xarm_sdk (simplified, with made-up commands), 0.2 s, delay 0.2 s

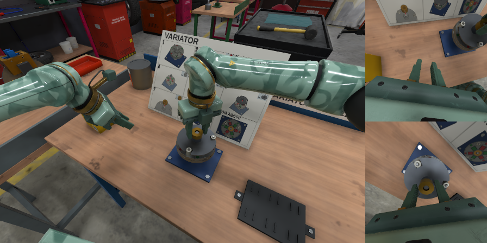R 445 49 141, -2 1 -100, 57 -82 -2, 42. L 420 270 158, 39 -32 -86, -64 -77 -1, 24. Base. Camera 121 19 519, 68 16 -72, 23 -97 0
right.set_servo_cartesian([445.0, 49.1, 141.3, -179.0, 0.5, 34.6])
right.set_gripper_position(325)
left.set_servo_cartesian([420.1, 270.3, 157.6, -179.4, -30.4, -40.3])
left.set_gripper_position(186)
base.move(0.0, 0.0, 0.0)

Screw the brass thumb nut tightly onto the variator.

right.set_servo_cartesian([445.0, 49.1, 141.8, -179.3, -0.6, 85.0])
left.set_servo_cartesian([420.0, 270.4, 157.6, -179.4, -30.4, -40.3])
left.set_gripper_position(191)
base.move(-0.1, 0.0, 0.0)
